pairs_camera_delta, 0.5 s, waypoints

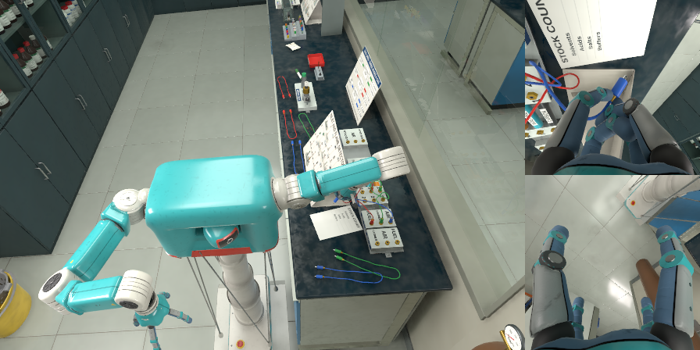R -275 403 932, 8 66 74, 100 -8 -5, 126, tips 0 -73 123, 72 0 123, 0 72 123, -72 0 123. L 347 97 1533, -23 44 87, -58 65 -49, 0, tips 0 -17 96, 9 0 123, 0 16 69, -7 0 123. Base. Camera 2226, -8 -66 -74

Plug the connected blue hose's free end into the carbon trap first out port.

R: position x=+0 y=+0 z=+0 thumb thumb_x=+0 thumb_y=+0 thumb_z=+0 | L: position x=+78 y=-41 z=-19 rotation rx=+14.9 ry=+6.8 rz=-15.0 thumb thumb_x=+0 thumb_y=-7 thumb_z=-11 index index_x=-11 index_y=+0 index_z=-6 middle middle_x=+0 middle_y=+1 middle_z=+9 ring ring_x=+11 ring_y=+0 ring_z=-6 | base forward=+0 left=+0 turn_left=+0.0
